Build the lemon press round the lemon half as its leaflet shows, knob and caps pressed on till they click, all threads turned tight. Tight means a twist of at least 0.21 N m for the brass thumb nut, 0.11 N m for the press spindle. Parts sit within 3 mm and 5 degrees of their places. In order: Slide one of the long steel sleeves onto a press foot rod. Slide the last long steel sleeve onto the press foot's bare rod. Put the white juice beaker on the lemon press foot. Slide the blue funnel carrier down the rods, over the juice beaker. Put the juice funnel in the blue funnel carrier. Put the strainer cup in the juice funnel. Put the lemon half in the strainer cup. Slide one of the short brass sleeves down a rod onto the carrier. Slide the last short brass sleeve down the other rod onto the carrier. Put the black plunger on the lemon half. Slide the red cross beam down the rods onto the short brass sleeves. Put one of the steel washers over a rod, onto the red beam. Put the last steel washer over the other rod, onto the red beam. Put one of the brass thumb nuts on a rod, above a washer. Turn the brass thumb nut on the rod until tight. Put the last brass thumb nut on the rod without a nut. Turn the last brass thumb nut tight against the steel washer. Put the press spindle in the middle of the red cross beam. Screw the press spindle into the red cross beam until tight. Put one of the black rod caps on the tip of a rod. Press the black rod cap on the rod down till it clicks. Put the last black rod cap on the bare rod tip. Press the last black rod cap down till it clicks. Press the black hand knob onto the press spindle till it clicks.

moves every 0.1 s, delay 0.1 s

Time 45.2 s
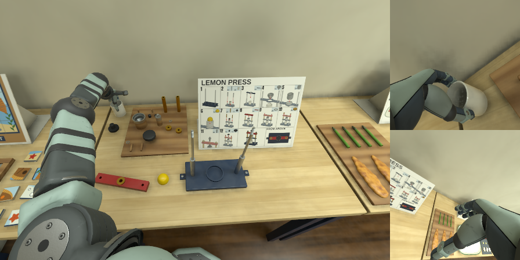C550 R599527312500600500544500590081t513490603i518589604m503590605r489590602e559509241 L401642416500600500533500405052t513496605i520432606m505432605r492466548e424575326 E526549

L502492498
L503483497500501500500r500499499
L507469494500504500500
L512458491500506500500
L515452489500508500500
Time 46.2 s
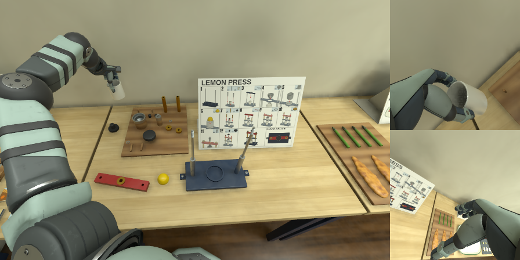C550 R599527313500600500544500590081t513490603i518589604m503590605r489590602e559509241 L415604408500600500509500400052t513496605i520432606m505432605r492464547e414551315 E526549

L534467476500508500500
L539475472500507500500
L542485471500506500500
L543494470499506499500
L543500469499505499500e494502496
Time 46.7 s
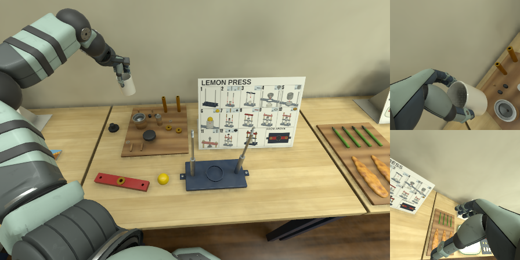C550 R599527313500600500544500590081t513490603i518589604m503590605r489590602e559509241 L436593394500600500495500400052t513496605i520432606m505432605r492464547e408546308 E526549

L543504469500504500500
L543506469500503500500
L544505468499503499500
L544505468499504499500
L543506469500504500500
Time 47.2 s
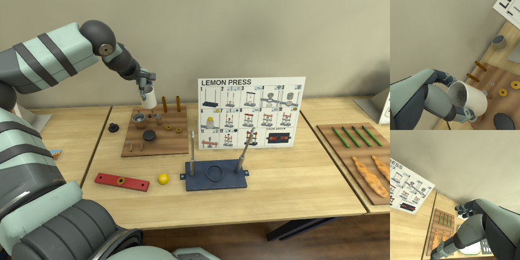C550 R599527313500600500544500590081t513490603i518589604m503590605r489590602e559509241 L462597376500600500488500401052t513496605i520432606m505432605r492464547e409544308 E526549

L542506469500503500500
L543506469499503500500
L543505469499504499500e524488509
L543505469500504499500e526488509
L543505469500504500500e532485509
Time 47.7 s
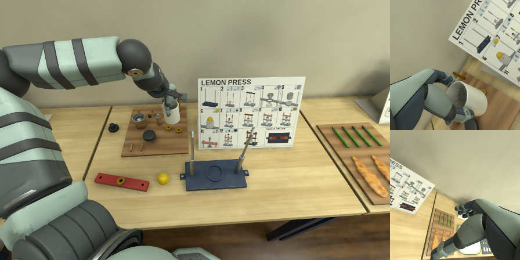C550 R599527313500600500544500590081t513490603i518589604m503590605r489590602e559509241 L483601361500600500482500402052t513496605i520432606m505432605r492464547e420537312 E526549

L543505469500504500500
L543506469500503500500
L543506469500503499500
L543506469499504499500
L541507469499504500500
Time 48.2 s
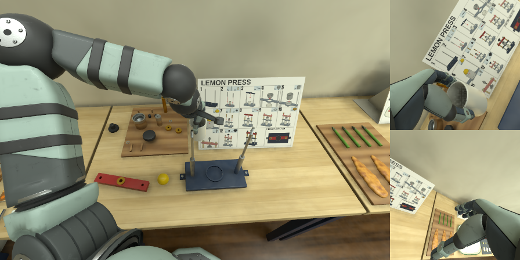C550 R599527313500600500544500590081t513490603i518589604m503590605r489590602e558509241 L507605344500600500475500403052t513496605i520432606m505432605r492464547e442528314 E526549

L536516469500505500500e543499503
L529526470500507500500e539508507
L517536475500508500500
L505543480500509499500
L498543484500509499500
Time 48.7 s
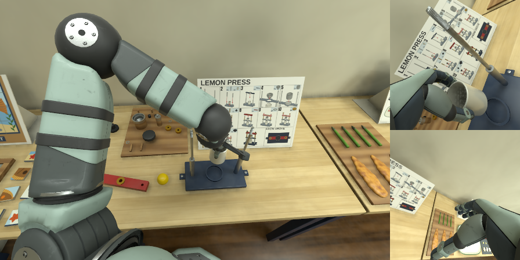C550 R599527313500600500544500590081t513490603i518589604m503590605r489590602e558509242 L520624329500600500461500408052t513496605i520432606m505432605r492464547e461532318 E526549

L496538487500507500500
L497528492500504500500
L499518496
L499508498
hold
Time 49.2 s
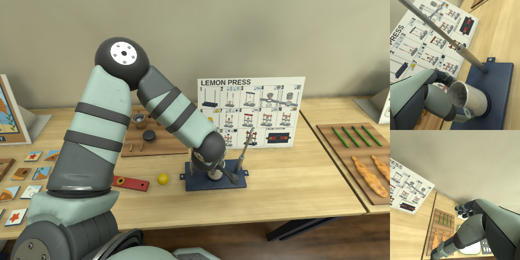C550 R599527313500600500544500590081t513490603i518589604m503590605r489590602e558509241 L519635327500600500456500410052t513496605i520432606m505432605r492464547e467540322 E526549

L499499499
Lt499487500i500506499r500499500
hold
hold
L499499500
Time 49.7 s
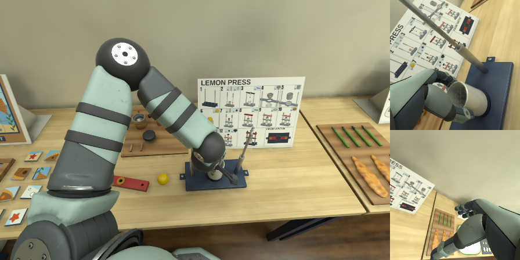C550 R599527313500600500544500590081t513490603i518589604m503590605r489590602e558509241 L519635327500600500456500410051t511496605i520433605m506432605r492464547e467540322 E526549

L499499501
hold
hold
Lt502487500
hold
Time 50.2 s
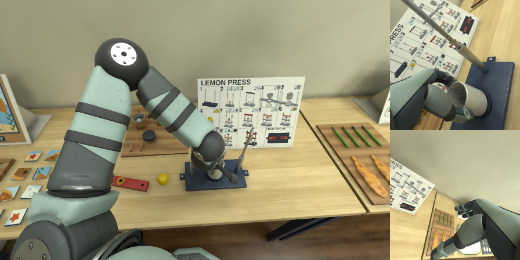C550 R599527313500600500544500590081t513490603i518589604m503590605r489590602e558509241 L519635327500600500456500410051t511496605i520433605m506432605r492464547e466540322 E526549

L500500499501500500500e500505502
L500501500502500501500e504505502
L500502500502500501500e507503500
L500503499
L500505499
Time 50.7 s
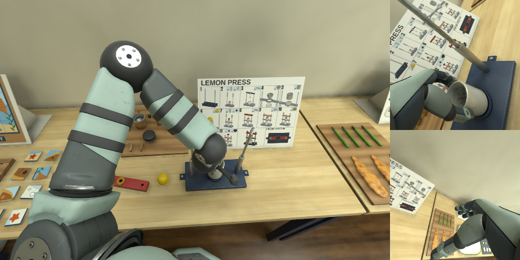C550 R599527313500600500544500590081t513490603i518589604m503590605r489590602e558509241 L519637328499600502456501410052t513496605i520433605m506432605r492464547e468542323 E526549

L500505499
L499504499
L499502499
hold
hold
Lt500493500i499503500m500503499
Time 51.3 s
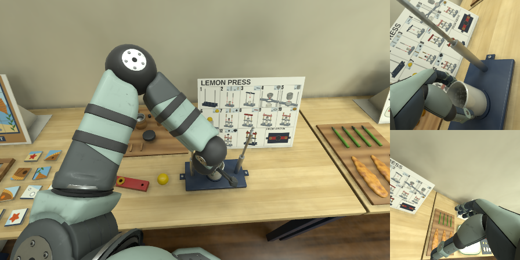C550 R599527313500600500544500590081t513490603i518589604m503590605r489590602e558509241 L519639328499600502456501410055t512498605i520431605m506431605r492464547e469543323 E526549

Lt500499500i500501500m500501500
Lt500501500i500499500m500499500
hold
Lt500501500i500499500m500499500
Lt500501500i500499500m500499500
Lt500504500i500495500m500495500
Lt500508500i500489500m500489500r500501504
Li500488500m500489500r500503505
Lt500503500r500502506
Lr500501505
